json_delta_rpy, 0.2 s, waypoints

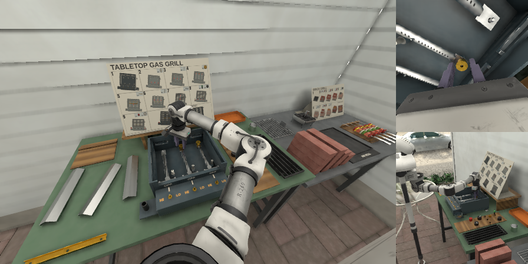R 786 -107 934, 0 0 -100, 73 69 0, 36. Base. Head -19 38. Camera 252 -28 1442, 75 -25 -62, -32 -95 0

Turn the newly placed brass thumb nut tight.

{"arm": {"position": {"x": -0.2, "y": -0.3, "z": 0.0}, "rotation": {"roll": 0.0, "pitch": 0.0, "yaw": 2.7}, "grip": 0.00}, "base": {"forward": 0.2, "left": 0.1, "turn_left": 0.0}}
